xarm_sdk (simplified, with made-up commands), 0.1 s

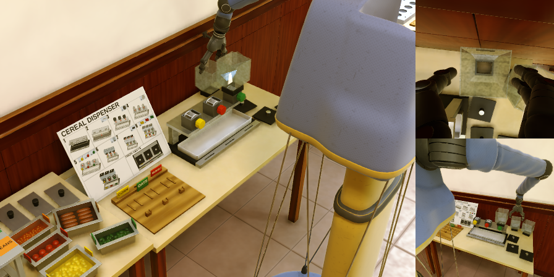R 935 -487 173, 25 1 -97, 2 -100 0, 121, tips 0 -72 176, 15 72 178, -15 72 178. Base. Camera -559 1402 1522, 50 -62 -60, -78 -63 1
arm.set_servo_cartesian([935.3, -486.8, 173.1, -179.9, -14.5, 1.0])
arm.set_gripper_position(676)
arm.move_thumb(0.0, -71.6, 176.3)
arm.move_index(15.2, 72.0, 178.2)
arm.move_middle(-15.2, 72.0, 178.1)
base.move(0.0, 0.0, 0.0)

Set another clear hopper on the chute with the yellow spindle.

arm.set_servo_cartesian([936.4, -487.3, 151.6, -180.0, -14.7, 0.9])
arm.set_gripper_position(644)
arm.move_thumb(0.0, -70.5, 176.3)
arm.move_index(15.2, 67.1, 178.2)
arm.move_middle(-15.2, 67.1, 178.1)
